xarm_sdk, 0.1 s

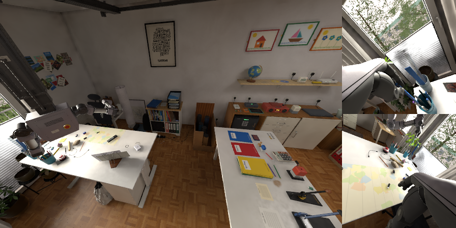R 409 -452 240, 0 0 -100, 18 98 0, 96, tips 15 -12 123, 26 105 124, 5 106 125, -16 106 122, -40 102 103. L 476 425 354, 16 17 -97, -61 -76 -24, 0, tips 15 -40 124, 21 -54 126, 5 -49 124, -12 -42 57, -28 -39 52. Base. Camera -1391 -248 1220, 63 -54 -57, -68 -73 -6
right.set_servo_cartesian([409.2, -452.2, 240.0, 179.9, -0.2, 169.6])
right.set_gripper_position(850)
right.move_thumb(15.0, -12.1, 123.1)
right.move_index(25.9, 105.5, 124.4)
right.move_middle(5.0, 106.4, 125.3)
right.move_ring(-16.1, 106.2, 121.7)
right.move_little(-39.7, 102.0, 103.2)
left.set_servo_cartesian([475.6, 425.2, 353.5, -166.3, -0.9, -39.1])
left.set_gripper_position(0)
left.move_thumb(15.1, -40.0, 123.9)
left.move_index(21.0, -54.2, 125.8)
left.move_middle(5.0, -48.6, 124.0)
left.move_ring(-11.7, -42.1, 56.9)
left.move_little(-27.6, -39.4, 52.3)
base.move(0.0, 0.0, 0.0)

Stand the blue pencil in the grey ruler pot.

right.set_servo_cartesian([409.1, -450.9, 239.2, 179.9, -0.2, 169.6])
right.move_thumb(15.0, -12.0, 123.1)
right.move_index(25.9, 105.4, 124.4)
right.move_ring(-16.1, 106.2, 121.8)
left.set_servo_cartesian([482.0, 465.7, 377.5, -168.3, -3.0, -43.4])
left.move_thumb(15.8, -45.4, 122.2)
left.move_index(20.6, -48.6, 123.6)
left.move_middle(5.0, -48.6, 123.5)
left.move_ring(-11.6, -42.1, 56.8)
left.move_little(-27.3, -39.1, 52.3)
base.move(-0.1, -0.1, 0.0)
